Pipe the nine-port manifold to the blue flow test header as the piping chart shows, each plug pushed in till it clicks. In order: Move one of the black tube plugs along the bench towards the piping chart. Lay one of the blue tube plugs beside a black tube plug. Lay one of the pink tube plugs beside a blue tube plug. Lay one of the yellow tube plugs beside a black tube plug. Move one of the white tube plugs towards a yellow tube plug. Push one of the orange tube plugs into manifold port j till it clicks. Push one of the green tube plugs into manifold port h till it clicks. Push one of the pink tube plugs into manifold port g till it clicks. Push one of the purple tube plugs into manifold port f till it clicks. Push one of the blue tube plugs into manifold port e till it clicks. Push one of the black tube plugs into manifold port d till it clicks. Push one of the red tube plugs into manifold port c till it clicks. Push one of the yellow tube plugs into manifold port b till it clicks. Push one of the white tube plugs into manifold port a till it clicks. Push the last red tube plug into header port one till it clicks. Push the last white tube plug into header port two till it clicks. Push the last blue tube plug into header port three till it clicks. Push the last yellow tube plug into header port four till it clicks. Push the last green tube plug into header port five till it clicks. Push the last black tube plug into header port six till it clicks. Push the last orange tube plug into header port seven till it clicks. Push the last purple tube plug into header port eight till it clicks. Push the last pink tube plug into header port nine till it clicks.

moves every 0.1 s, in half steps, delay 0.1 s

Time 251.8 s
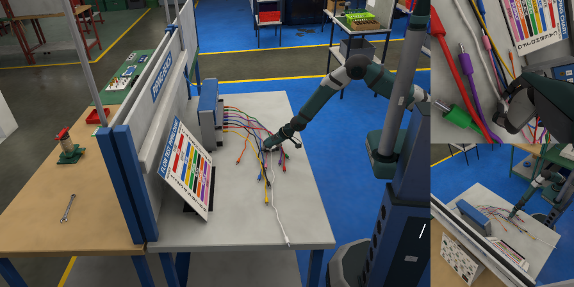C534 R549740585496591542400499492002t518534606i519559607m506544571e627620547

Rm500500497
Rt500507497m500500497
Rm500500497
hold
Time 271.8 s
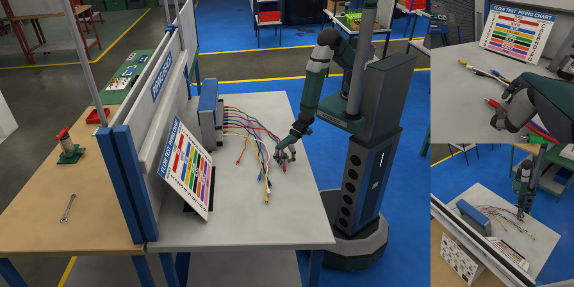C534 R561735546501588452400500497009t518530606i518564607m506544574e610606590

R495528490t501510496i502490495m500500497
R500526500t500499500i500498500m500500501
R500520500t500503499i500496499m500500499
R500512500t499495503i498506504m500500502
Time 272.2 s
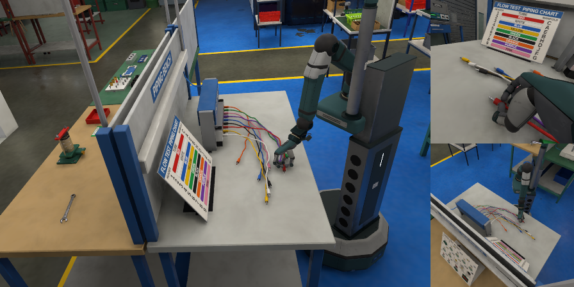C534 R560739545501587451400499497003t518533604i519558605m506543573e607611587

R502512502i499506504
Rt500497502i499507504
Ri500502501
hold
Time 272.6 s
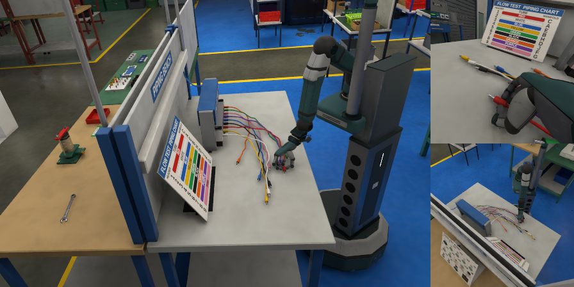C534 R560741545501587451400499497008t518531607i518564608m506543574e607612587

hold
Rt500505500i500494500
hold
Ri501494500
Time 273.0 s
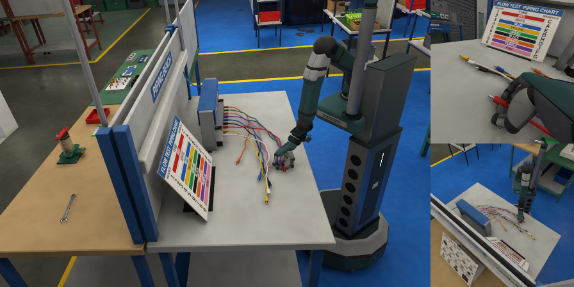C534 R560741545501587451400499497004t518533607i518560609m506543574e607612587

Rt500499499i501498499
Rt500501498i501496497m500500499
Rt500505497i501494496m500500497
Rt500505498
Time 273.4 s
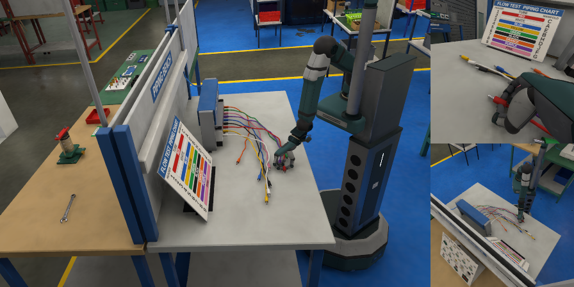C534 R560741545501587452400499497003t518533606i519558607m506543573e607612587

Rt500504499i500496499m500500497
Rt500503499i500497499m500500497
Rm500500497
Rm500500497
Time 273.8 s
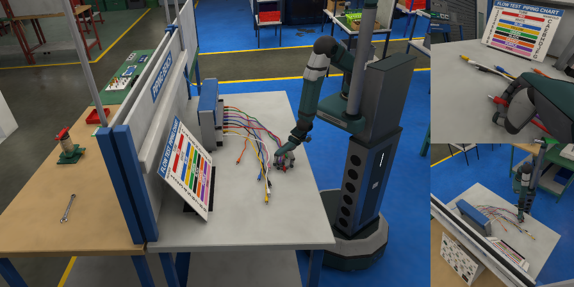C534 R560741545501587451400499497003t518533606i518558608m506544569e607612587

Rm500500497
hold
hold
R500478500t501505497i501494497m500501499
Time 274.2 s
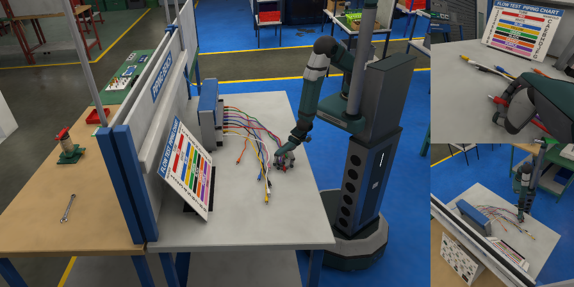C534 R560741545501587451400499497003t518533606i518558608m506544566e607612587

R500452500t501508496i502491496m500501499
R502424500t501509496i502491495m500501498
R500408500t501509496i502491495
R498398500500500498500t501510496i501490495m500500498
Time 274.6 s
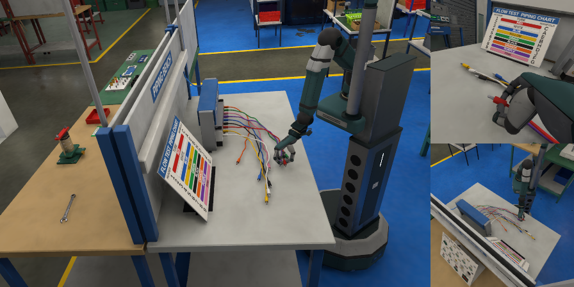C534 R560727545501587451400499497002t518534606i519557608m506545564e615601593

R494394502500504496500t502512494i502488493
R485396509496510494500t501510496i502490495
R475402518495516490500i502491495
R462418526493524486500t501509496
